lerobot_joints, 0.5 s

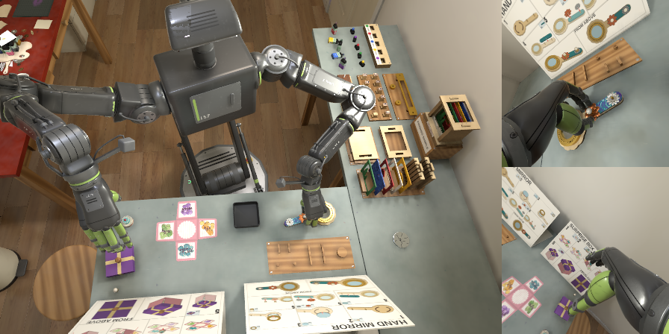R joints 0 123 31 106 112 -74 34, 411 -338 1221, -1 1 -100, 100 -5 -1, 96, tips 15 -12 123, 21 106 124, 4 106 125, -13 107 122, -28 104 102. L joints 67 52 -86 115 38 -66 66, 482 178 831, -1 1 -100, -99 12 1, 21, tips 15 -29 124, 24 -65 125, 6 -65 125, -10 -40 62, -22 -39 56. Torso joints 390. Base. Camera 711 -146 1940, -40 17 -90, 38 92 1
{"right_j1.pos": -0.4, "right_j2.pos": 123.2, "right_j3.pos": 30.6, "right_j4.pos": 105.9, "right_j5.pos": 111.5, "right_j6.pos": -74.1, "right_j7.pos": 34.4, "right_grip.pos": 100, "right_thumb_x.pos": 15.0, "right_thumb_y.pos": -12.0, "right_thumb_z.pos": 123.1, "right_index_x.pos": 21.1, "right_index_y.pos": 105.6, "right_index_z.pos": 124.2, "right_middle_x.pos": 4.0, "right_middle_y.pos": 106.3, "right_middle_z.pos": 125.3, "right_ring_x.pos": -12.5, "right_ring_y.pos": 106.7, "right_ring_z.pos": 121.6, "right_little_x.pos": -28.1, "right_little_y.pos": 104.4, "right_little_z.pos": 102.2, "left_j1.pos": 67.4, "left_j2.pos": 52.0, "left_j3.pos": -86.4, "left_j4.pos": 115.3, "left_j5.pos": 37.7, "left_j6.pos": -65.6, "left_j7.pos": 66.5, "left_grip.pos": 21, "left_thumb_x.pos": 15.0, "left_thumb_y.pos": -29.2, "left_thumb_z.pos": 124.1, "left_index_x.pos": 24.1, "left_index_y.pos": -64.7, "left_index_z.pos": 125.5, "left_middle_x.pos": 6.4, "left_middle_y.pos": -64.6, "left_middle_z.pos": 124.9, "left_ring_x.pos": -10.1, "left_ring_y.pos": -39.9, "left_ring_z.pos": 62.1, "left_little_x.pos": -21.5, "left_little_y.pos": -38.7, "left_little_z.pos": 56.3, "t1.pos": 390.0, "forward.pos": 0.0, "left.pos": 0.0, "turn_left.pos": 0.0}

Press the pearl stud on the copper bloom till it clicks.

{"right_j1.pos": -0.4, "right_j2.pos": 123.2, "right_j3.pos": 30.6, "right_j4.pos": 105.9, "right_j5.pos": 111.5, "right_j6.pos": -74.1, "right_j7.pos": 34.4, "right_grip.pos": 100, "right_thumb_x.pos": 14.9, "right_thumb_y.pos": -12.0, "right_thumb_z.pos": 123.1, "right_index_x.pos": 21.1, "right_index_y.pos": 105.6, "right_index_z.pos": 124.3, "right_middle_x.pos": 3.9, "right_middle_y.pos": 106.3, "right_middle_z.pos": 125.3, "right_ring_x.pos": -12.6, "right_ring_y.pos": 106.7, "right_ring_z.pos": 121.6, "right_little_x.pos": -28.2, "right_little_y.pos": 104.3, "right_little_z.pos": 102.2, "left_j1.pos": 69.2, "left_j2.pos": 51.8, "left_j3.pos": -85.2, "left_j4.pos": 115.4, "left_j5.pos": 40.2, "left_j6.pos": -67.0, "left_j7.pos": 65.2, "left_grip.pos": 21, "left_thumb_x.pos": 15.0, "left_thumb_y.pos": -29.4, "left_thumb_z.pos": 124.1, "left_index_x.pos": 24.3, "left_index_y.pos": -64.9, "left_index_z.pos": 125.8, "left_middle_x.pos": 6.4, "left_middle_y.pos": -64.2, "left_middle_z.pos": 124.9, "left_ring_x.pos": -10.2, "left_ring_y.pos": -40.1, "left_ring_z.pos": 65.7, "left_little_x.pos": -21.4, "left_little_y.pos": -38.8, "left_little_z.pos": 59.3, "t1.pos": 390.0, "forward.pos": 0.0, "left.pos": -0.1, "turn_left.pos": 0.0}
